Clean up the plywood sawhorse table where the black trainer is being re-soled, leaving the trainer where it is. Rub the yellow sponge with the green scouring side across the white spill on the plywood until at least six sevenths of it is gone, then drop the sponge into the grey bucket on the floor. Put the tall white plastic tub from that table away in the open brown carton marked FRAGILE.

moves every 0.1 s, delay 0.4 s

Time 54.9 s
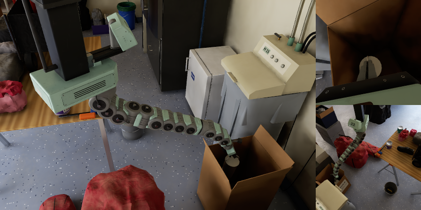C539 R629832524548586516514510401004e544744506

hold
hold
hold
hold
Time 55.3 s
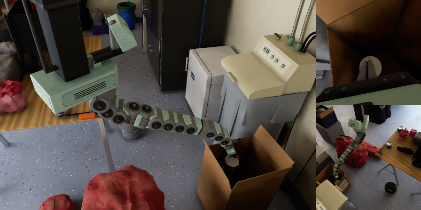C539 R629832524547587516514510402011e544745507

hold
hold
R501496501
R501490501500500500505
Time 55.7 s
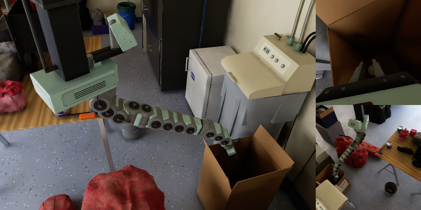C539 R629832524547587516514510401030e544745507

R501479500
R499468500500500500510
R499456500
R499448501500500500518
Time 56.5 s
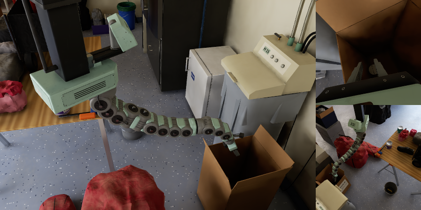C539 R629816524548587515514510401044e538749507

R485453498494499515500
R488459498495500513507
R492471499496500510500
R495481500497500506500
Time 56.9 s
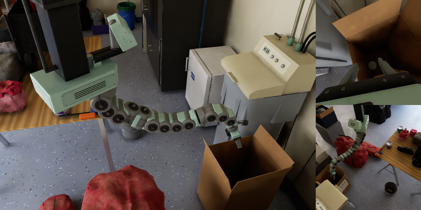C539 R625792523536593510514505401078e545729510

R496491500
hold
hold
R500500500500500501500
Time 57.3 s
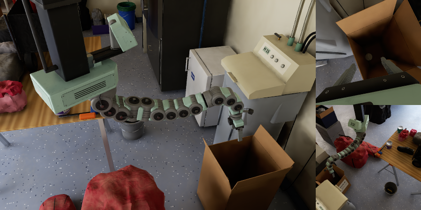C539 R620777523522598504513501401090e550709514

hold
hold
hold
hold
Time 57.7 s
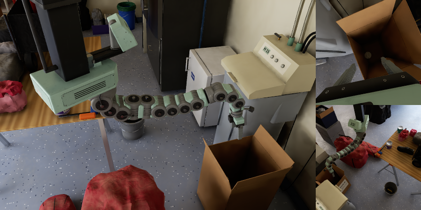C539 R620776523520598503513500401090e550707514

hold
hold
hold
hold
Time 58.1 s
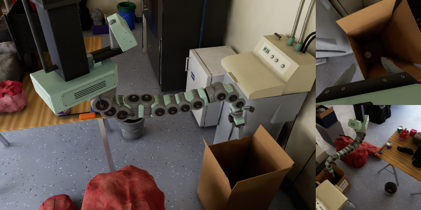C539 R620776523520598503513500401090e551706514

hold
hold
hold
hold
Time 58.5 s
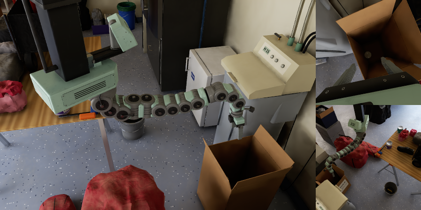C539 R620776523520598503513500401090e551706514

hold
hold
hold
hold
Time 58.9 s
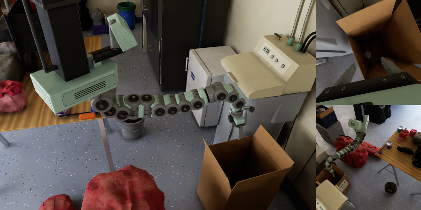C539 R620776523520598503513500401090e551706514

hold
hold
hold
hold
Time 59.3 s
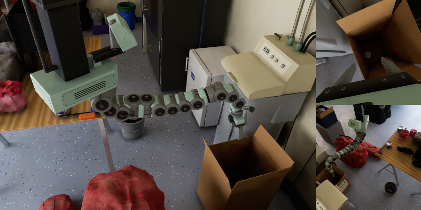C539 R620776523520598503513500401090e551706514

done
